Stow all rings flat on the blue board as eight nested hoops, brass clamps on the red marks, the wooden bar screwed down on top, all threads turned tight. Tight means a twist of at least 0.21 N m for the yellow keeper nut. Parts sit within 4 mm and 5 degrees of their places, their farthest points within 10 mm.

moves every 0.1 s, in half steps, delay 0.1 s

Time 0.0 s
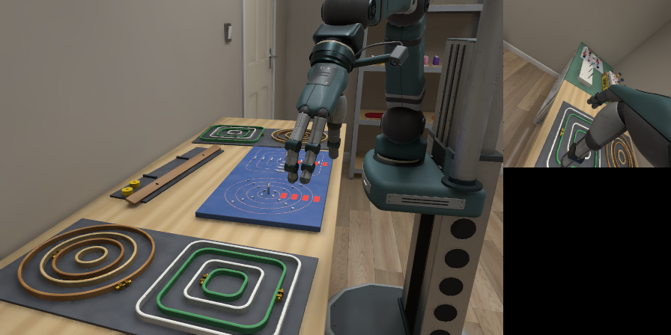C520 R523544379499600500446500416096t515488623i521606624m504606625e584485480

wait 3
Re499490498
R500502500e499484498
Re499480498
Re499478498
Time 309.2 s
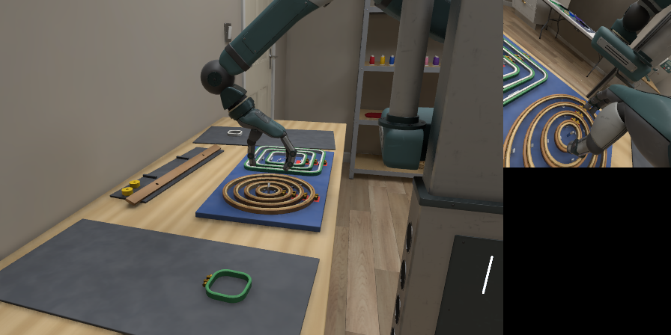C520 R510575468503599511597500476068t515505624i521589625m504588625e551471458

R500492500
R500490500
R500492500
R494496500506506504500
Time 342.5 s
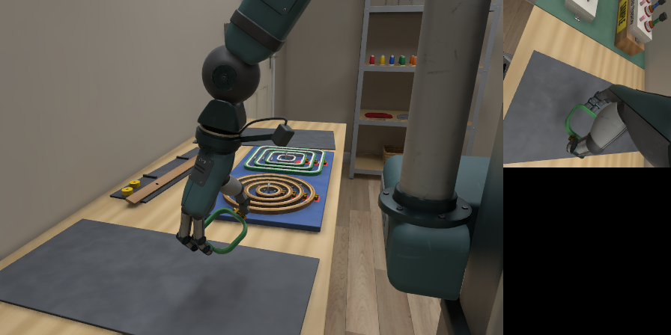C520 R488572382526586544428547450071t516505624i521591625m504592625e549445366

R502498506490548525500
R502498506488548524500
R502496506486548525500
R503496507486548525500
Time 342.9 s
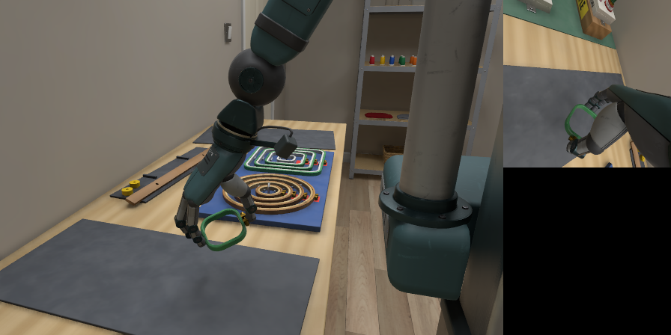C520 R488572383523593527407530478071t516505624i521591625m504592625e553442367

R505498507484546525500
R504498505482544526500
R505498507482542526500
R505500507485534523500
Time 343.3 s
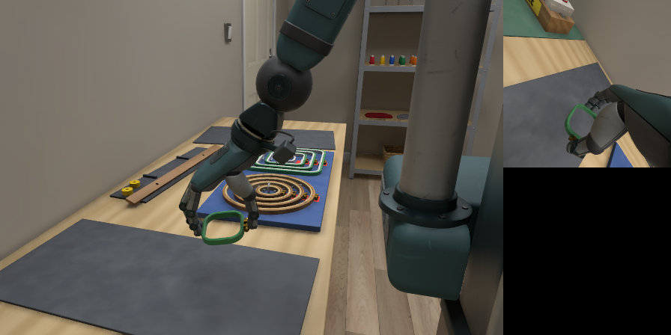C520 R488571383511599510401510510071t516505624i521591625m504592625e556441367

R502500506489524515500
R501500502495512508500
hold
hold
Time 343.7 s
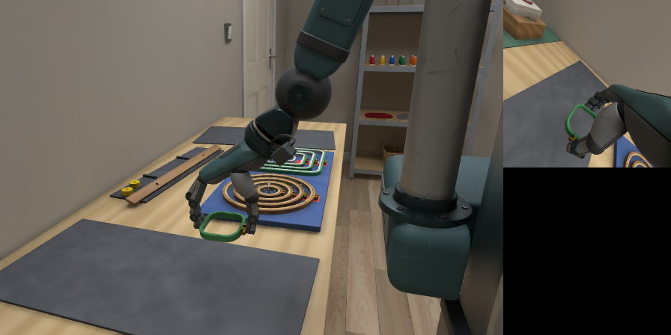C520 R488571384500600500404500528071t516505624i521591625m504592625e557441368

hold
B502500500
B507500500
B514500500
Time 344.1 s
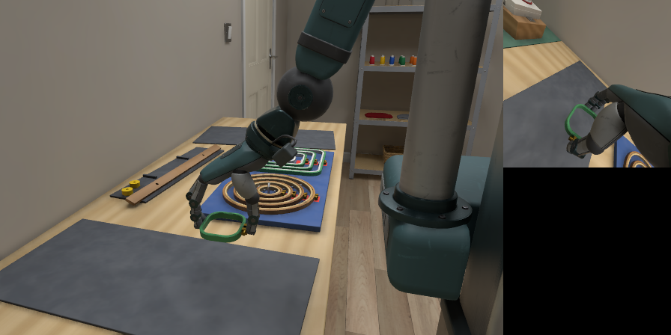C520 R488571384500600500404500528071t516505624i521591625m504592625e557441368

B521500501
B528500501
B535500501
B542500501
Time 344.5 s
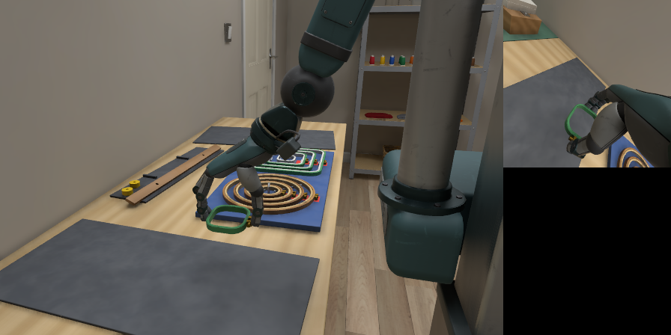C520 R490571392500600500404500527071t516505624i521591625m504592625e559441376

B548500501
B553500501
B558500501
B562500502
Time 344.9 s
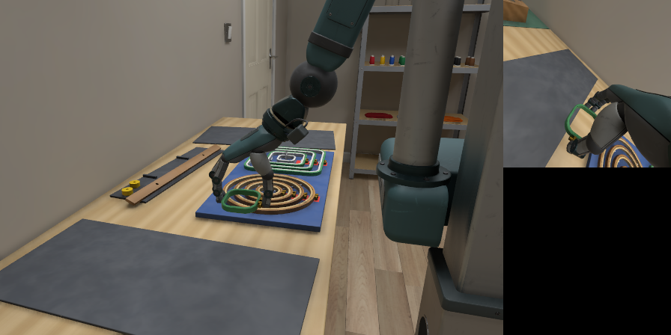C520 R496571411500600500404500527071t516505624i521591625m504592625e564441396

B566500502
B569500502
B571500502
B572500502
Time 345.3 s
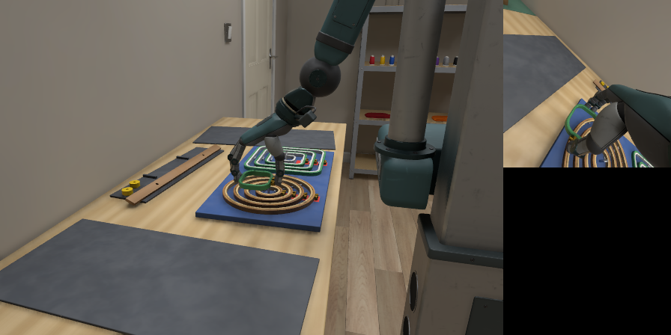C520 R502571434500600500404500527071t516505624i521591625m504592625e571441423

B573500501
B573500501
B572500502
B570500502
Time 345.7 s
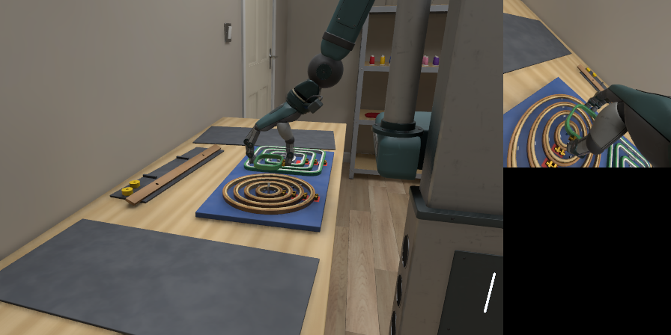C520 R511571468500600500404500526071t516505624i521591625m504592625e580441453

Rt500515500i500487500m499497500 B568500502
B565500502
B561500501
B557500501
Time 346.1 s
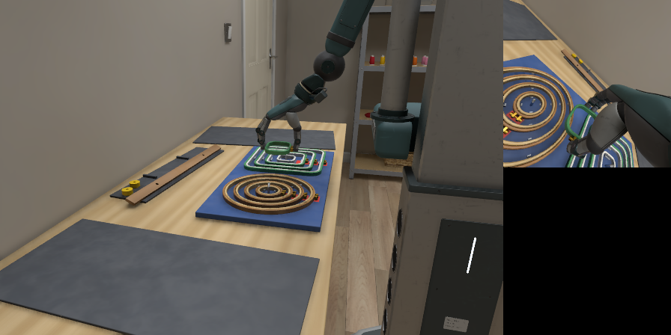C520 R518571496500600500403500526071t515505624i522590625m504592625e587441481

B552500501
B546500501
B540500501
B533500501
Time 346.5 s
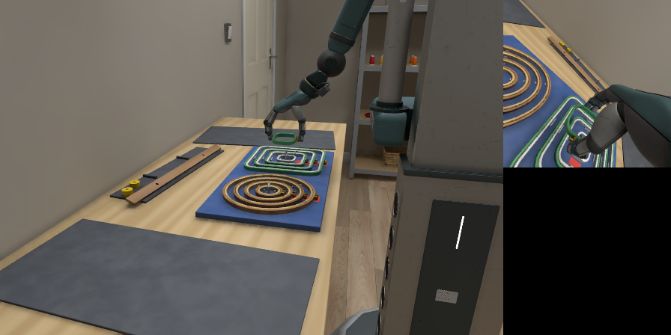C520 R524571517500600500403500526071t515505624i522590625m503592625e593441503

B526500501
B519500500
B512500500
B505500500
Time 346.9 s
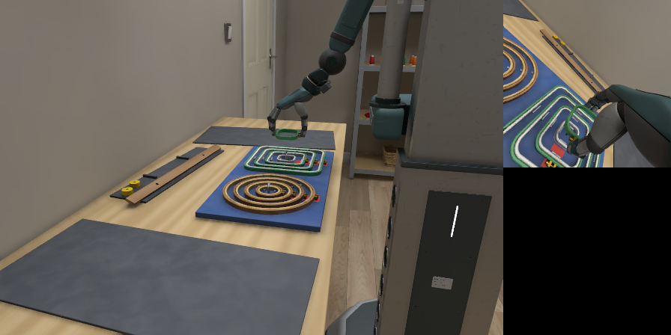C520 R527571529500600500403500525071t515505624i522590625m503592625e595441514

hold
hold
hold
hold
